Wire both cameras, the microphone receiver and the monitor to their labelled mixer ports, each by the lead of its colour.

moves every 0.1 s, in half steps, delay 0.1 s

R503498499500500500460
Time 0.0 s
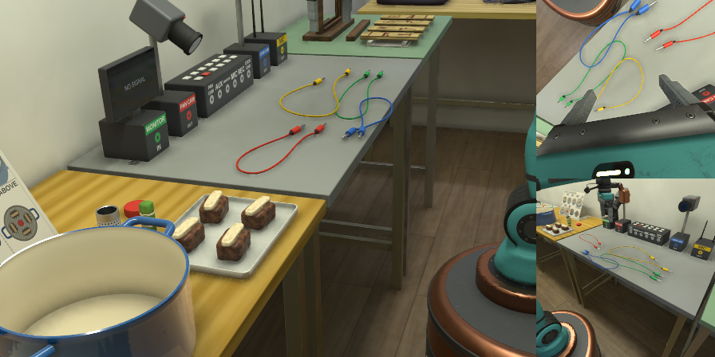C524 R533590667501600500429501430110

R501500498501504503460
R498502495505512504460
R492508488510522508460
R485514479515532512467
R479524472518538514500
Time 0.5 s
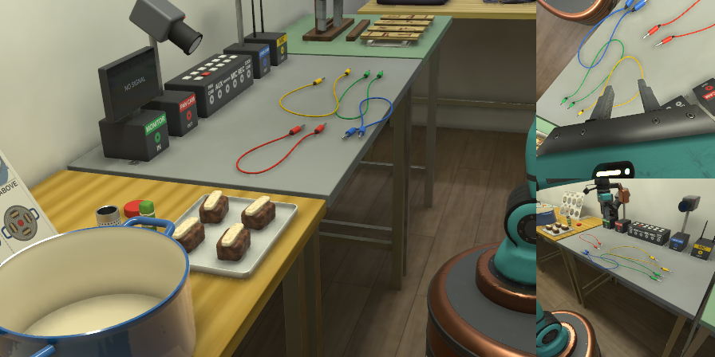C524 R532591665498600504423501436032

R473528464518540514500
R470532462519540512500
R469532460522540511500
R469534460522540509500
R469534460522540509500
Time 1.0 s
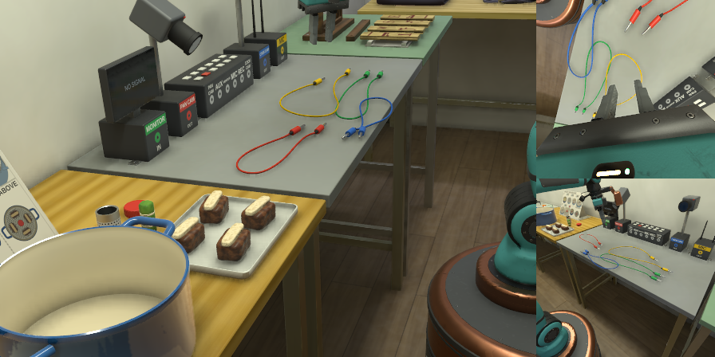C524 R525598658493598520407501462030

R469534460520542508500
R469534460521542506500
R469532458522542504500
R468534457523540501500
R469534458523540501500
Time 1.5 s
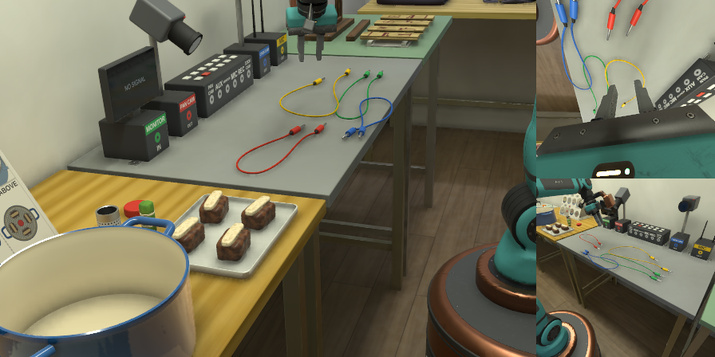C524 R518606649497592538400500493030

R467534459524540499500
R469536460522542498500
R467542459523542496500
R469558460522542494500
R471576460523540492500
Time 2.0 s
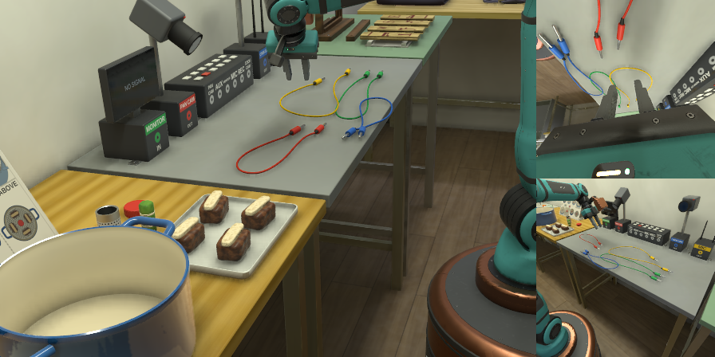C524 R510614640512584553403499524030

R476590467521540491500
R482594474521540491500
R491580484517538490500
R497558490514530491500
R501532496509520493500
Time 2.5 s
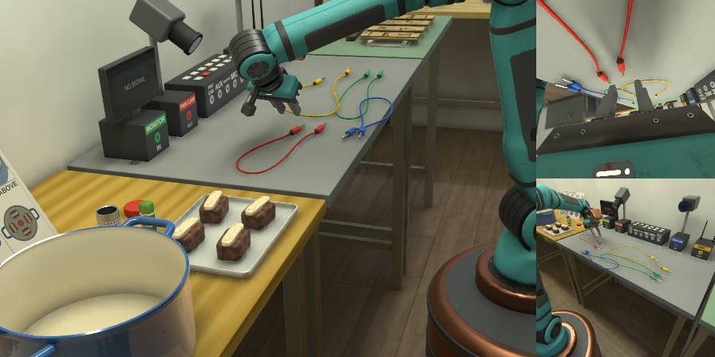C524 R506633634535573559414500551030

hold
hold
hold
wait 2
R504496500
hold
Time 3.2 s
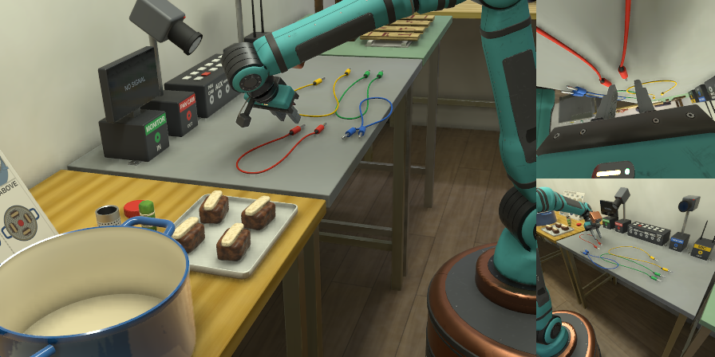C524 R506636633540571559417500556030

R504494500
hold
hold
hold
R507510505499502502500
R510524508
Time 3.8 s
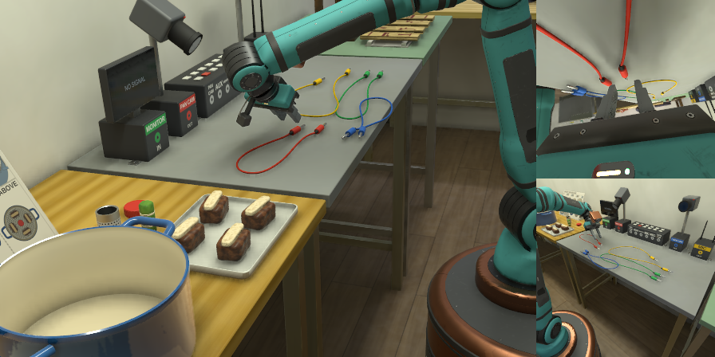C524 R506636633540571559417500556030

R514536514
R514538514
R512532513
R509522510
hold
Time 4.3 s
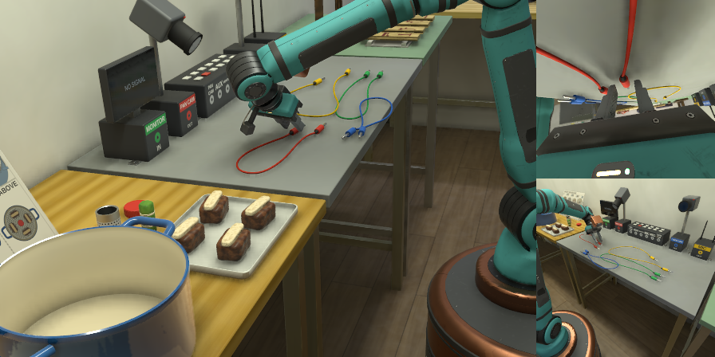C524 R508643636540571558418500557030

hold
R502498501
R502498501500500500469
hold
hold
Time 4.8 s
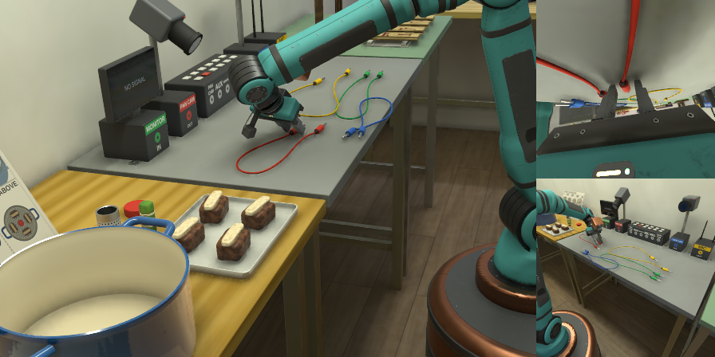C524 R508644637540571558418500557029

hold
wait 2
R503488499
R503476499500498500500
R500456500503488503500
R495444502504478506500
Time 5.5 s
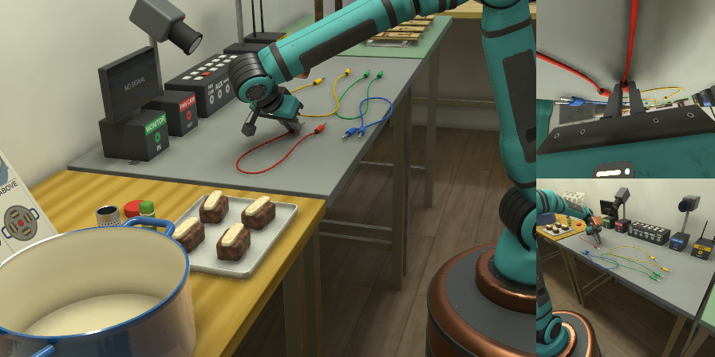C524 R508642637540571558418500557012

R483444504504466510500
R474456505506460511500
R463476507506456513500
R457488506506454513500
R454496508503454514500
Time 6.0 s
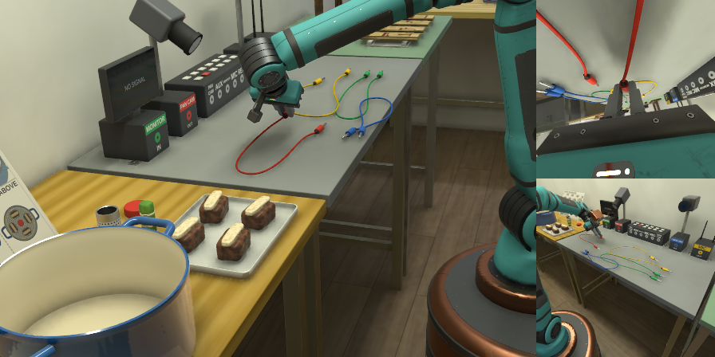C524 R503634638518571568406492533013

R454498508503454514500
R454498508502454516500
R454496508500454515500
R454496508500454515500
R454498508499454514500
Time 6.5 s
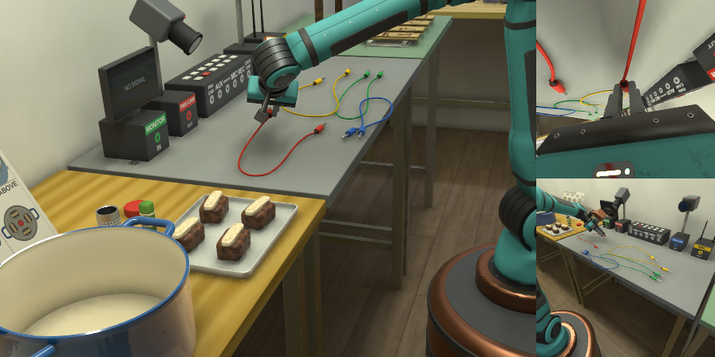C524 R492634639487570570402482499012

R454498508499454514500
R454498508497454514500
R454496508497454514500
R454496508494454515500
R453498509494454515500
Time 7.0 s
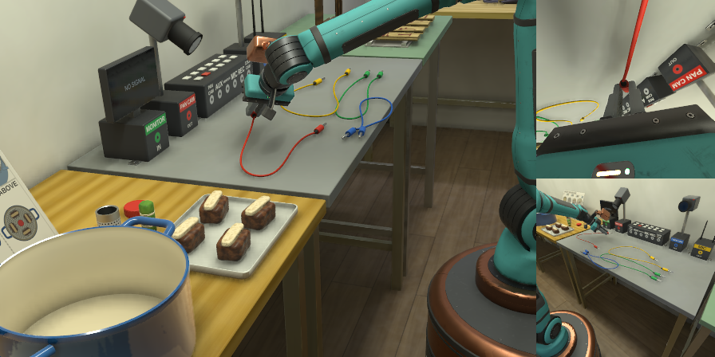C524 R481633641458568560409473467012

R452498507492454514500
R454496508493456512500
R454496508491456512500
R454496508491454512500
R454496508491454512500
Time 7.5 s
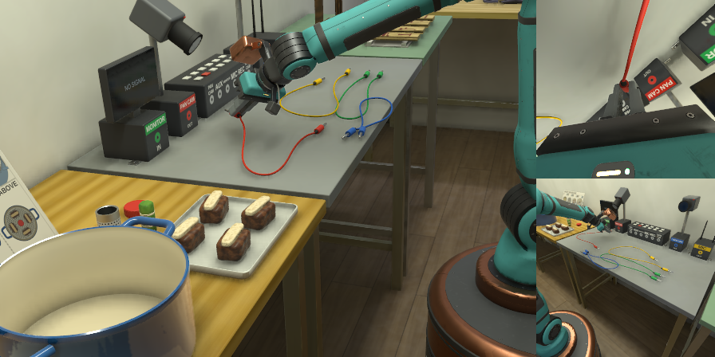C524 R471634642436567538428464441012

R460496508491460512500
R467496508492466510500
R474496507493470508500
R476498508493472506500
R477502508494474504500
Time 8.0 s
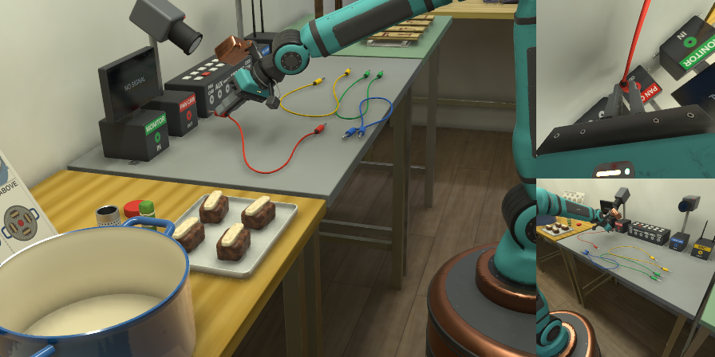C524 R462634644424564514449456426012

R477504508494474504500
R480504507494474504500
R483504506494474504500
R487502506494480504500
R493500502
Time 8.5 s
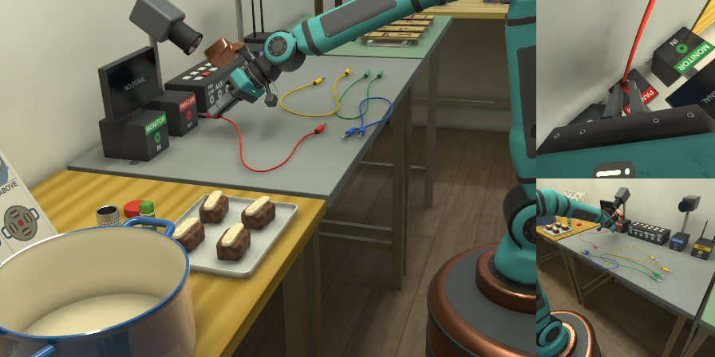C524 R457636645422562496466451420012

hold
hold
hold
hold
R496498500500496500500
R488500502500494500500
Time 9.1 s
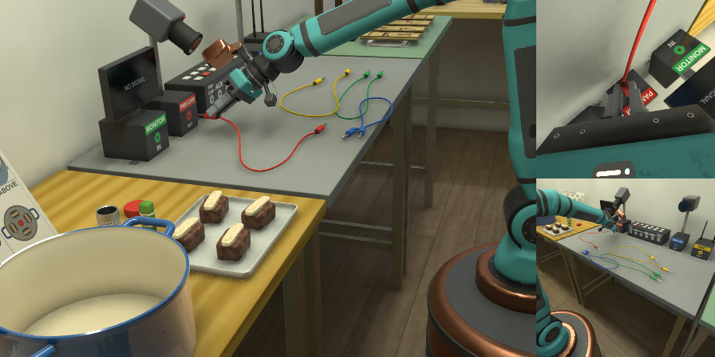C524 R457636645421561493469450419012

R483500504
R483498506
R482496508
R479496509
R476498512
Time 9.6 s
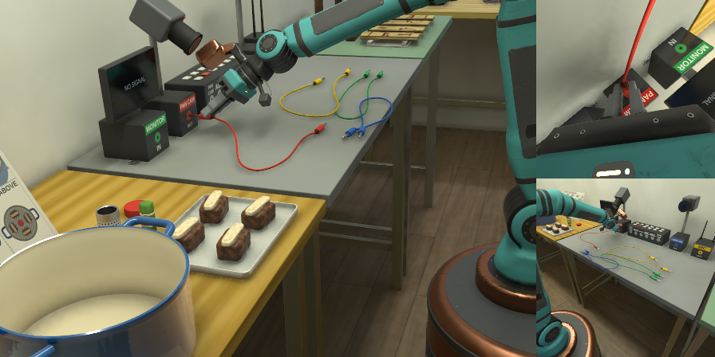C524 R453636646422562490471450419012

R473496513
R471496512
R469496513500500500500
R471496512
R474498511
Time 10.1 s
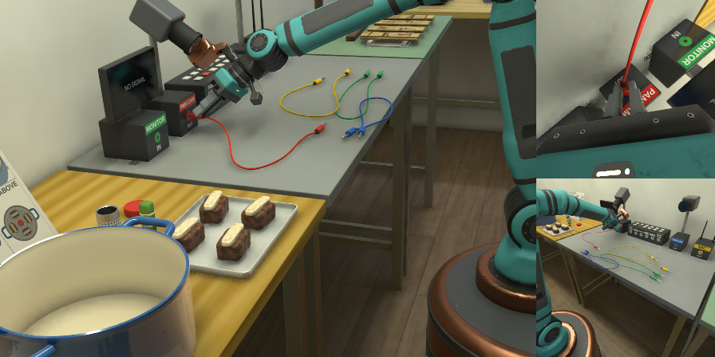C524 R448636648423563489471450419012

R479498509
hold
hold
hold
R495498502
R499498502501502503518
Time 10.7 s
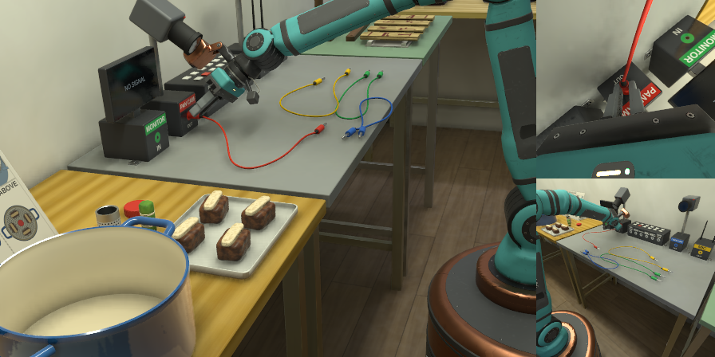C524 R446636649423563489471450419012

R500498500
hold
hold
hold
hold
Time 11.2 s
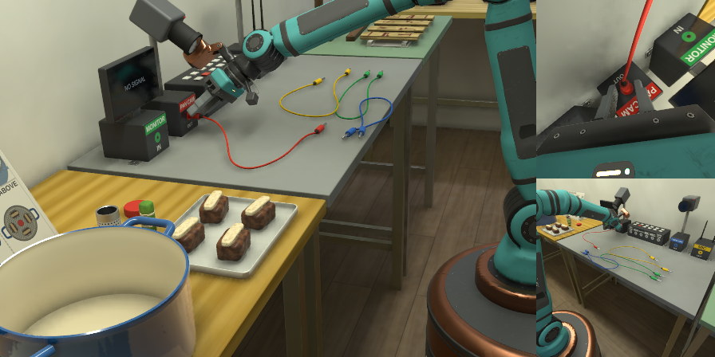C524 R445636649422562490470450419030

hold
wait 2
R514494497
R531492493500502500500
R557488486503512499500
R579486480507522498500
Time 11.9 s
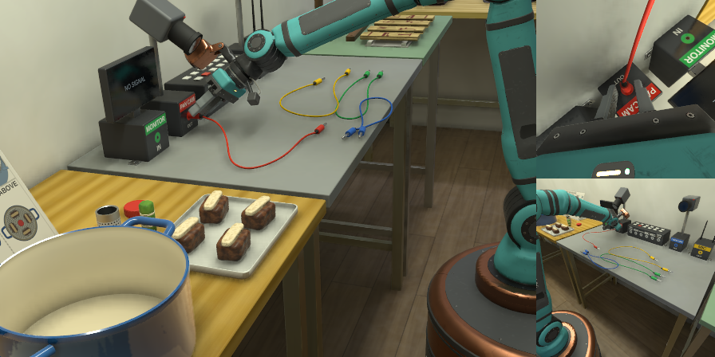C524 R447636649422562490470450419030

R587486476508528497500
R582488479508528497500
R574490482508528497500
R574490482509526495500
R581490480507528494500
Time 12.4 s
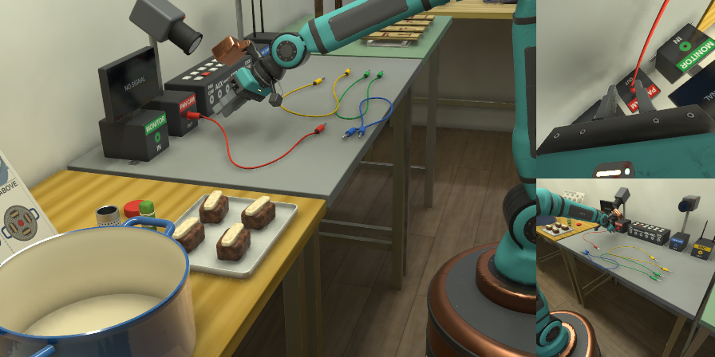C524 R464634644423564508455455423030

R583488479507528494500
R595490477507532494500
R609490474509538493500
R614488474510544491500
R603490478509546488500
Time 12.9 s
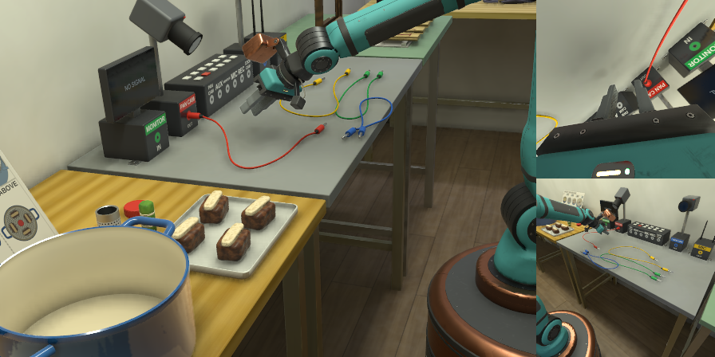C524 R482633640430566528437461433030

R584494484509546488500
R565498489508546486500
R553498491508546486500
R546500492506546485500
R543502494504546484500
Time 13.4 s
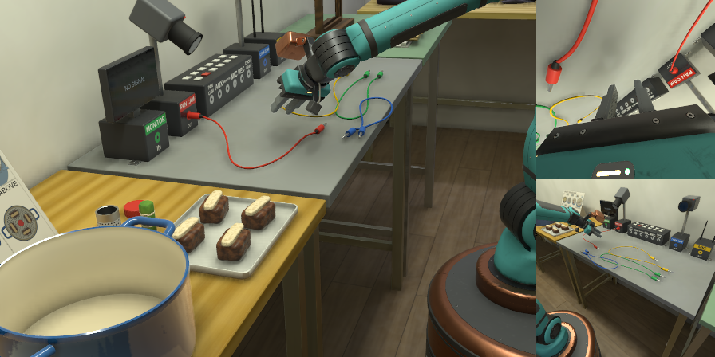C524 R500631636449568553415471456030

R543502494504546484500
R546500492502546484500
R546500492502546484500
R546502492500546483500
R546502492500546485500
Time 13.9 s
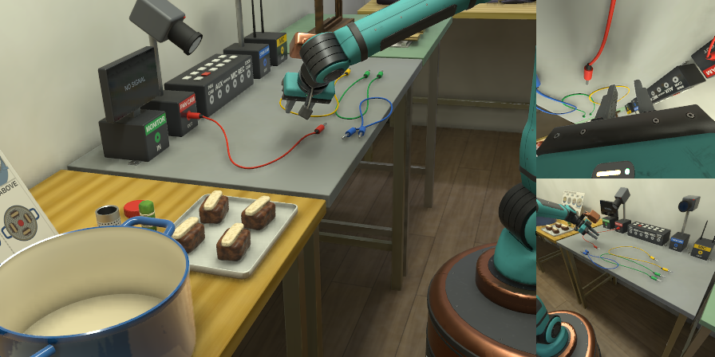C524 R510631635477569568403481487030

R546502492498546484500
R543500494498546484500
R537504493496546483500
R528514494496546483500
R519520495495544485500
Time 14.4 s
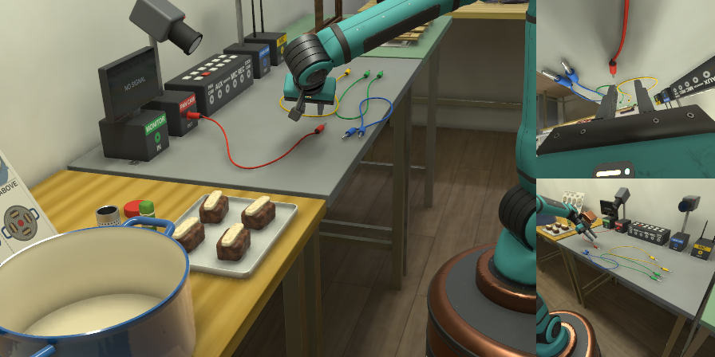C524 R519632633508570571403491520030

R512522498496536488500
R505516498497524492500
R504508500
hold
hold
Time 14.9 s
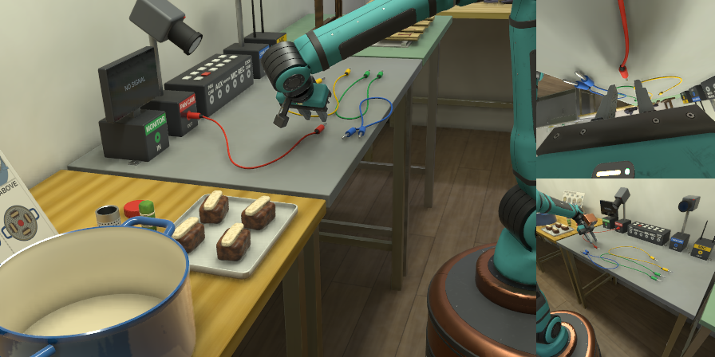C524 R521636633530570564410499543030

hold
R502510505498502499500
R506522513
R508534518
R510538519
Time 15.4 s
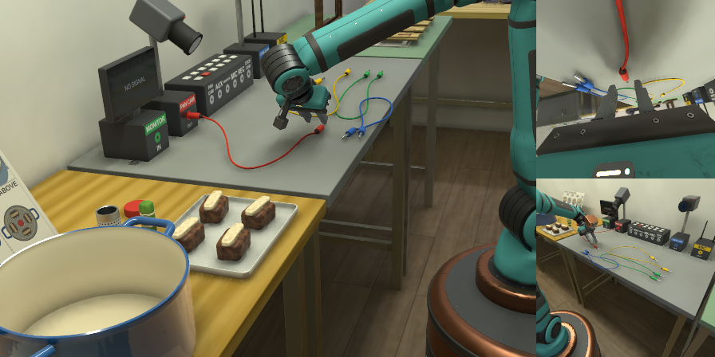C524 R521638634531571563410500544030

R509532514
R507522509
R507510505
hold
hold
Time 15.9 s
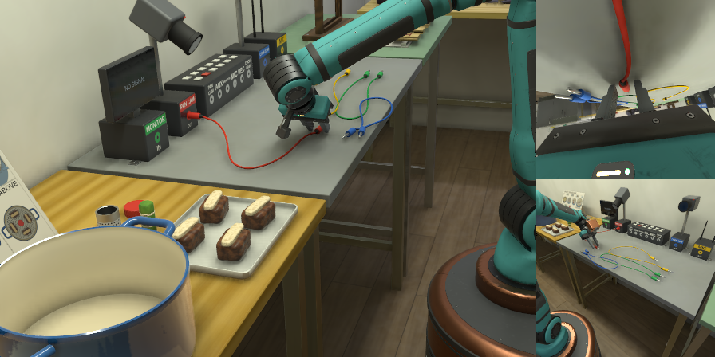C524 R523644637531571563410500544030

R502498501500500500470
hold
hold
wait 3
R503488499
R502476501500498500500
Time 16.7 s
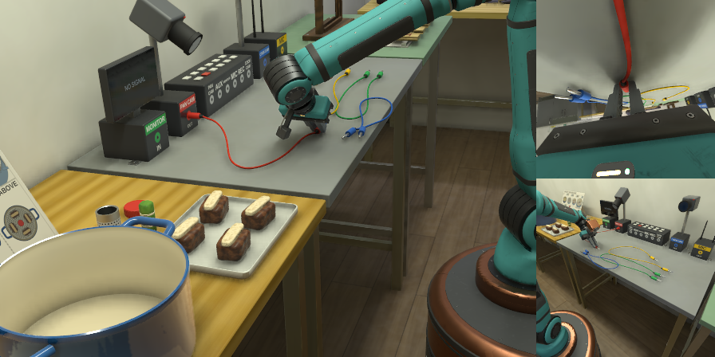C524 R523644637531571563410500544013

R497456503500488500500
R490444509500476500500
R477446519500464500500
R465458529500456500500
R453476537502452501500
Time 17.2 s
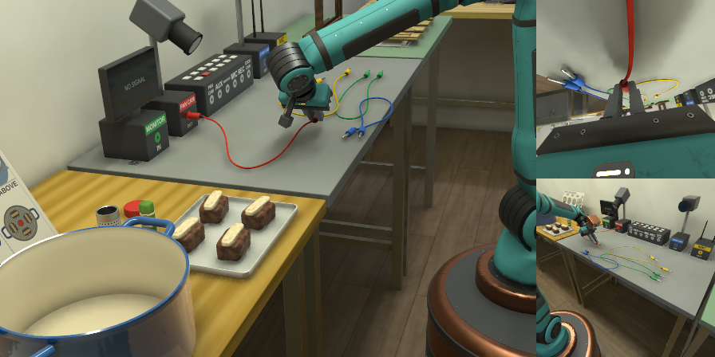C524 R521636638524571566406501534013

R444488543501450503500
R441494546501450503500
R439496547499450502500
R439498547501450503500
R439498547501450503500
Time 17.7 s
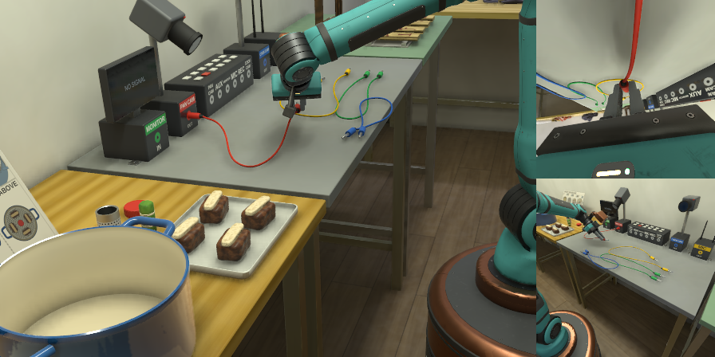C524 R509633647499571570400501498013

R439498547501450503500
R440498547501450503500
R440498547499450502500
R440498547499450502500
R439498547499452502500
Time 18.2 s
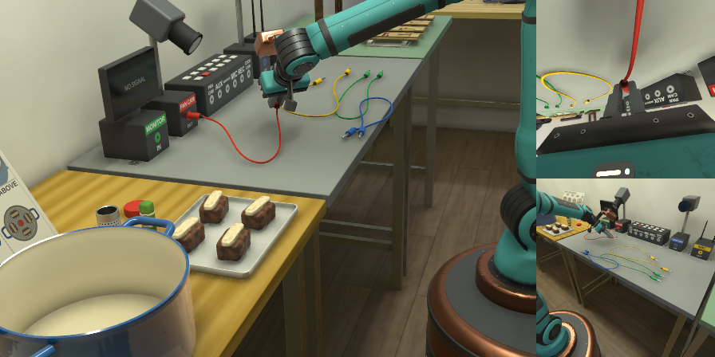C524 R495634657474571565408501462013

R439498547501452503500
R439498545501452503500
R439498545501450503500
R442498544499450502500
R444498543499450502500
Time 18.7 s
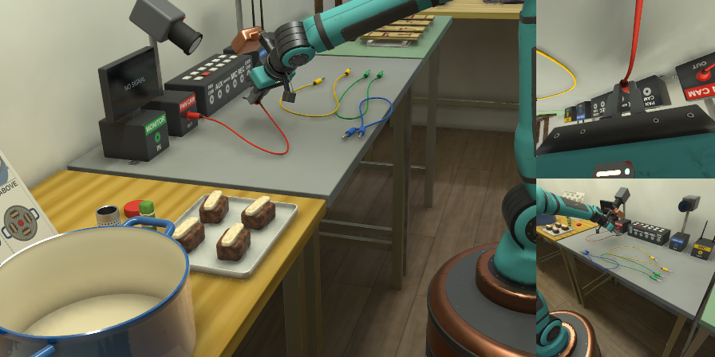C524 R481634667452571552427501431013

R449500538499450502500
R453504531501452503500
R463508522501460503500
R477506515501470503500
R489500506499482502500
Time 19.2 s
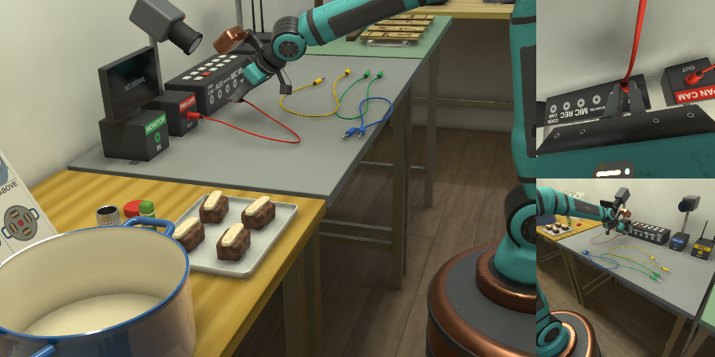C524 R470635675437571531456501410013

R497498501
hold
hold
hold
R495498502501498498500
R488500504
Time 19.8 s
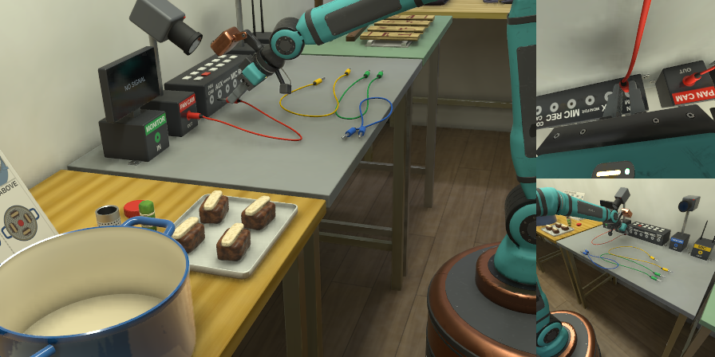C524 R468636675434571526464500407013

R483500506499498497500
R484500509
R484496509
R481496510
R475496509
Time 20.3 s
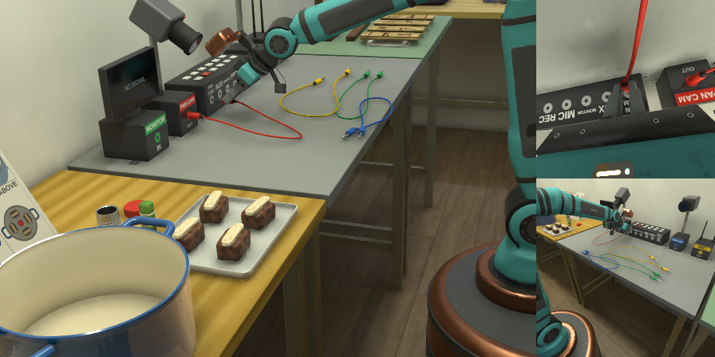C524 R464636677435572525465500406013

R471498512
R469498513
R469496513
R474498511
R479498511
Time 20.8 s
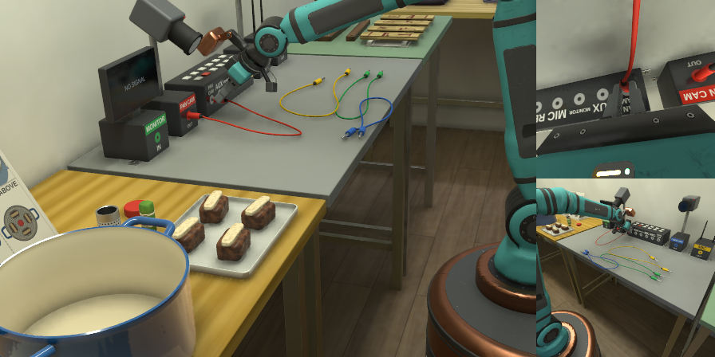C524 R459636679435572525465500406013

R486498507
hold
R487498506
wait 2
R494498504
R499498502503498503517
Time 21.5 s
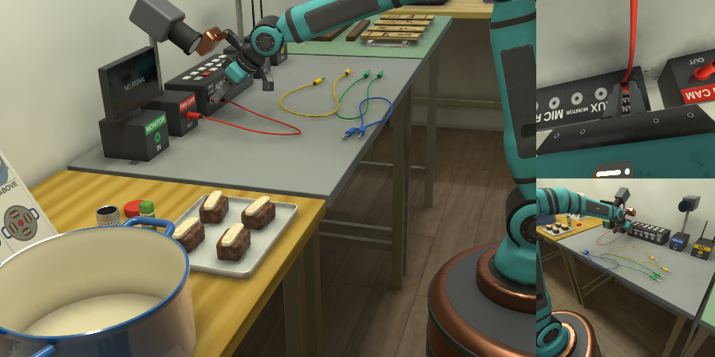C524 R457636679436573524464500407013

hold
R504498500
hold
hold
hold
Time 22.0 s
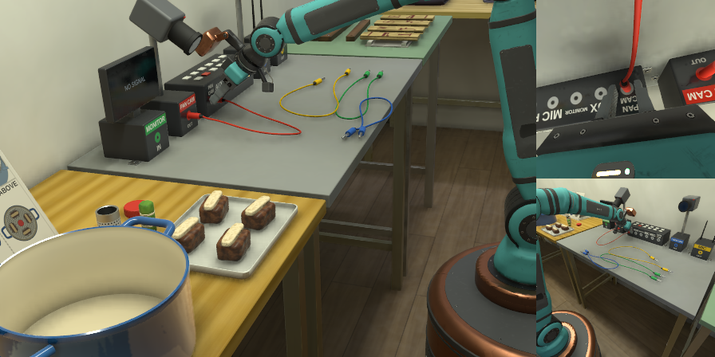C524 R457636680435572525465501406030

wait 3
R503496499
hold
hold
R508488497500502500500
R514478497500504500500
R529462498499512502500
